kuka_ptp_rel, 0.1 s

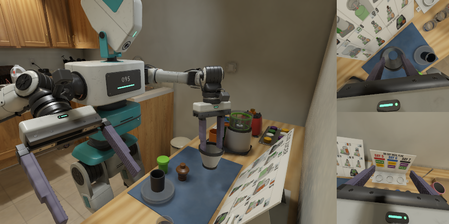R joints 2 78 18 126 -122 70 39, 518 -422 303, 82 -7 -57, -9 -100 0, 128. L joints 89 10 -77 70 -98 95 23, 555 16 191, 10 -8 -99, -58 -81 1, 59. Torso joints 387. Base. Camera 750 -573 531, -52 79 -33, 83 55 1

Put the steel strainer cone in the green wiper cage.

R: PTP_REL {A1 0.03, A2 0.04, A3 -0.01, A4 0.05, A5 0.00, A6 0.03, A7 0.06}
L: PTP_REL {A1 0.89, A2 2.86, A3 0.79, A4 1.66, A5 0.58, A6 1.24, A7 2.10}
L: GRIP(62.0)
